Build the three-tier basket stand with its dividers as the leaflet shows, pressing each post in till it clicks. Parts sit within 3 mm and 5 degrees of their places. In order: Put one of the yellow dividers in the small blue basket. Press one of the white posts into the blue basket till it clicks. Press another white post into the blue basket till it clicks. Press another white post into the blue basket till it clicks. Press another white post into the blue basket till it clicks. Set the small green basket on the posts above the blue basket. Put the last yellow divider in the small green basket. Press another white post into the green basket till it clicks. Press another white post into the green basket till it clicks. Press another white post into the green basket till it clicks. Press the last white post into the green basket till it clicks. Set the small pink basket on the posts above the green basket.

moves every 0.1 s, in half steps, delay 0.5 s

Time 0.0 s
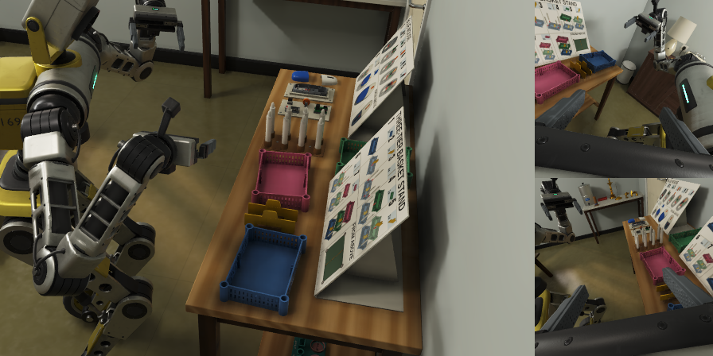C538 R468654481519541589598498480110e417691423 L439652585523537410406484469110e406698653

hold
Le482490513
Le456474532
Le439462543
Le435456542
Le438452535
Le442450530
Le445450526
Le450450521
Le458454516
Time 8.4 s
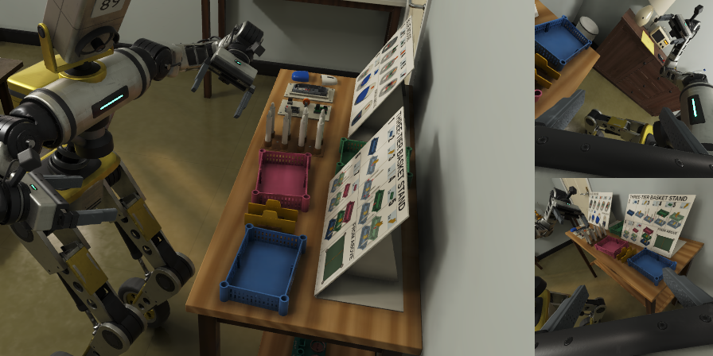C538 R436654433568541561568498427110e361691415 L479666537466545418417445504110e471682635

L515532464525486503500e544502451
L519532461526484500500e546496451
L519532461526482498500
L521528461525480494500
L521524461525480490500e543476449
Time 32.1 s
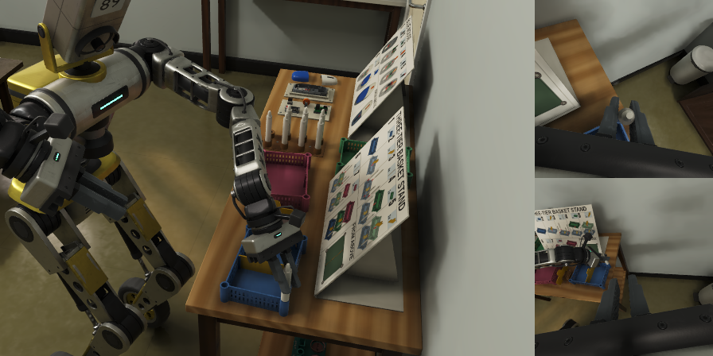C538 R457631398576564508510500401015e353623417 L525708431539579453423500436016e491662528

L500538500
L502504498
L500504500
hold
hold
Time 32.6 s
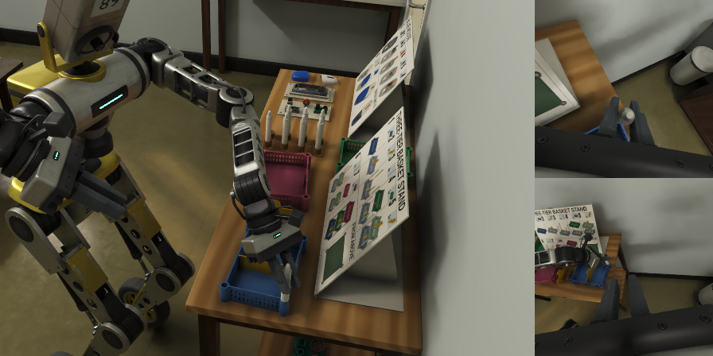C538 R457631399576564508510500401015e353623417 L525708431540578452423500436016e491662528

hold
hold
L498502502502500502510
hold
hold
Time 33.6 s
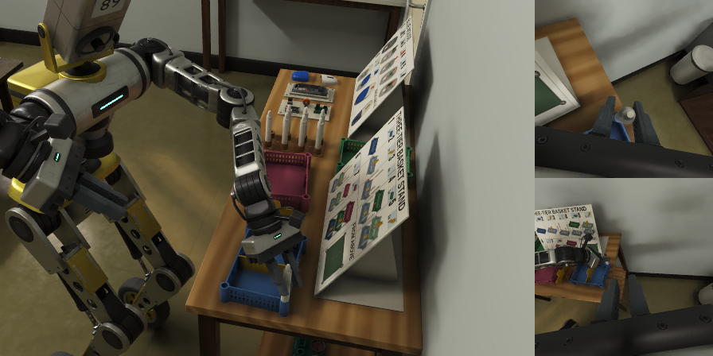C538 R457631398576564508510500401015e353623417 L524709431539579453423500436026e491662528

L486472518
L481470523
L478474529
L470482545
L465488564500498500500
L461488582500496502500
L461486594502494502503
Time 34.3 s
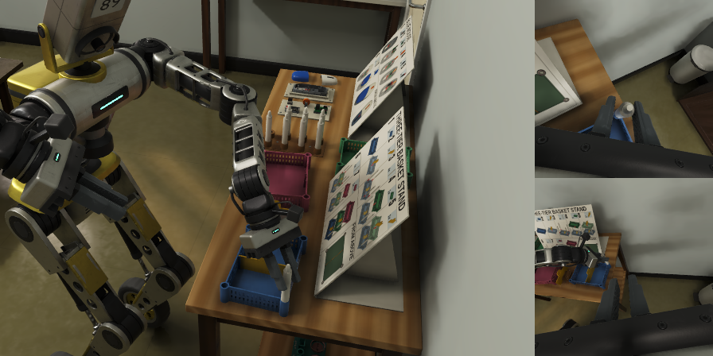C538 R457631398576564508510500401015e353623417 L523705434539579453423500436026e494660532

L466482604502494502500
L473480607502494502500
L483478609502492502500
L491478608502492502500
L499476609502492502500
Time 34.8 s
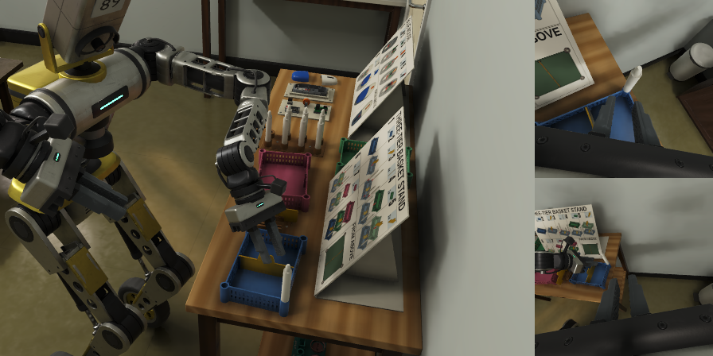C538 R457631398576564508510500401015e353623417 L514700450540579454424500434026e504657549

L506474610502492502503e500480599
L513474609502490502500
L517476609503490504500
L521476608502492502500
L524478610502492502500
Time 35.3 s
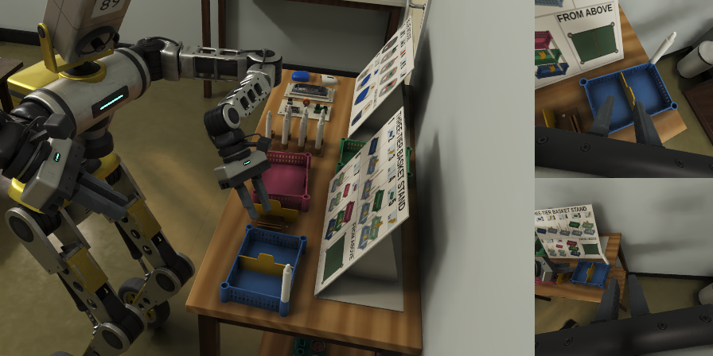C538 R457631398576564508510501401015e353623417 L508694479542580457429500430029e508654573

L526480609502490502500e458494605
L525480608502490502500e450494602
L523484608502492502500
L522488610502492502500
L518490611502492502500
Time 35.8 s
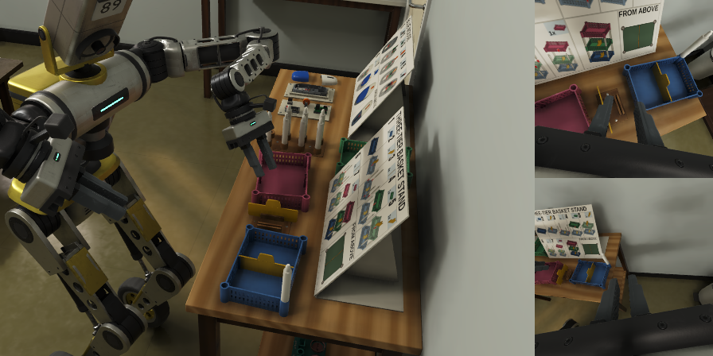C538 R457631398576564508510500401015e353624417 L512687508545581461435500424032e503651602

L514494611502490502500
L508500612500492502500
L502504613500492502500
L494510612502492502500e387518560
L487514609502494500500e383522547
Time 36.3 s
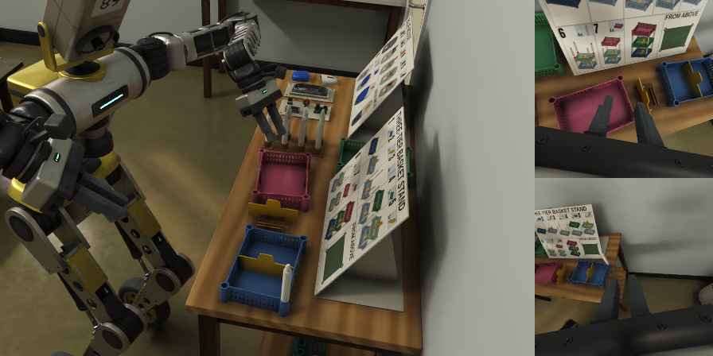C538 R457631398576564508510501401015e353623417 L518683534546582465440500420032e490652624

L483522605502494500500e378522536
L478530602500494502500e378522525
L476538588
L478546570
L488542542
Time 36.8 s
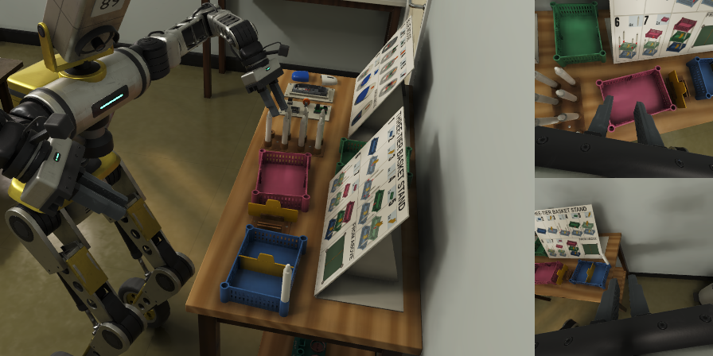C538 R457631398576564508510500401015e353624417 L519684567548582470447500415032e457657647

L495536519
L499520506
hold
L500500500
hold
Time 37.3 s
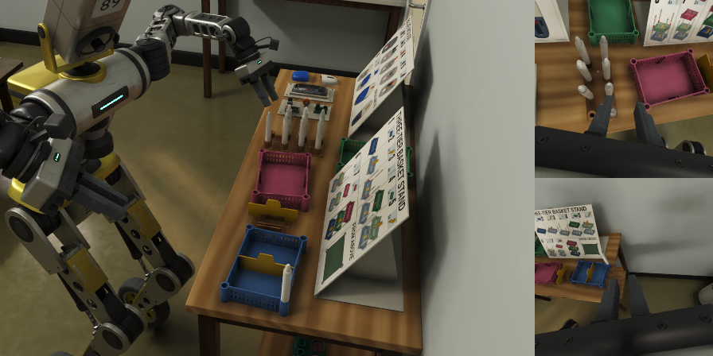C538 R457631398576564508510500401015e353623417 L513693590548583471449500414032e430661650

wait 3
L500500498
hold
hold
L500502500
L506512499
L510526497
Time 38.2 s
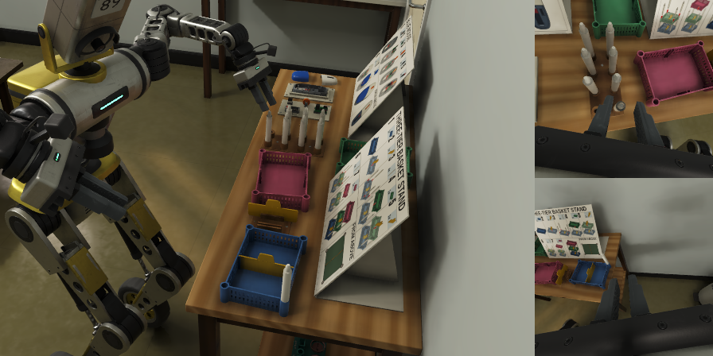C538 R457631398576564508510500401015e353623417 L513697591548583472450500414032e429660650

L513542494
L515550494500500498500e514504500
L512552496
L506548497
L502540500
